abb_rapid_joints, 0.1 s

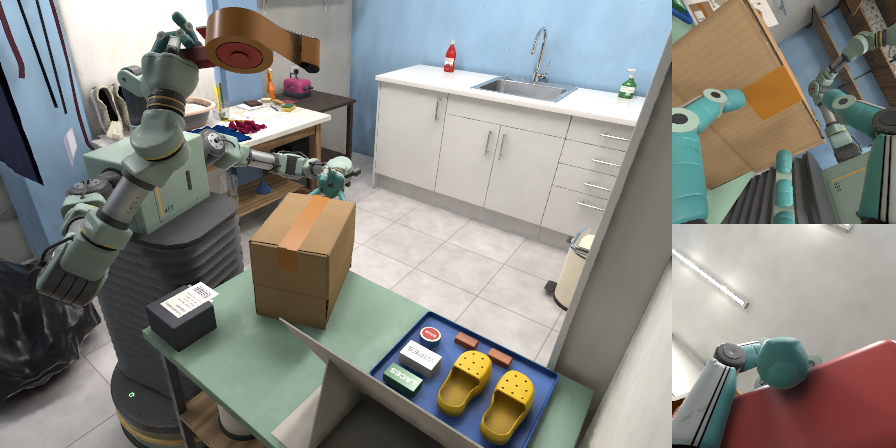R joints 93 47 -43 98 26 38 59, 380 -193 1475, -21 60 78, -37 -78 50, 32, tips 0 2 136, -22 -14 87, 38 -23 74. L joints 36 58 -28 104 -47 61 -88, 478 184 979, 17 -98 7, -1 7 100, 80, tips 0 48 147, 42 -24 147, -41 -24 147. Torso joints 219. Base. Camera 969 -846 1544, -34 79 -50, 91 41 1
T_ROB_R: MoveAbsJ [93.2,46.8,-42.7,97.7,26.4,38.3,59.4], vmax, fine, tool0;
T_ROB_R: g_MoveTo 32.3;
T_ROB_R: Set_thumb [0.0,2.5,136.3];
T_ROB_R: Set_index [-21.5,-13.5,87.1];
T_ROB_R: Set_middle [38.4,-22.6,73.9];
T_ROB_L: MoveAbsJ [36.3,57.9,-28.5,104.2,-47.4,61.3,-88.0], vmax, fine, tool0;
T_ROB_L: g_MoveTo 79.7;
T_ROB_L: Set_thumb [0.0,47.7,146.8];
T_ROB_L: Set_index [41.7,-24.2,146.6];
T_ROB_L: Set_middle [-41.3,-24.1,146.7];
Set_torso [219.3];
Set_base [0.0,0.0,0.0];

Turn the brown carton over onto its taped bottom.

T_ROB_R: MoveAbsJ [98.2,50.6,-53.0,97.6,8.5,54.0,61.4], vmax, fine, tool0;
T_ROB_R: g_MoveTo 16.5;
T_ROB_R: Set_thumb [0.0,4.8,135.1];
T_ROB_R: Set_index [9.4,18.7,22.9];
T_ROB_R: Set_middle [-21.0,3.4,20.3];
T_ROB_L: MoveAbsJ [35.8,60.6,-31.3,105.2,-47.9,61.9,-90.0], vmax, fine, tool0;
T_ROB_L: g_MoveTo 79.8;
T_ROB_L: Set_thumb [0.0,47.6,146.7];
T_ROB_L: Set_index [41.9,-24.4,146.6];
T_ROB_L: Set_middle [-41.5,-24.3,146.7];
Set_torso [217.8];
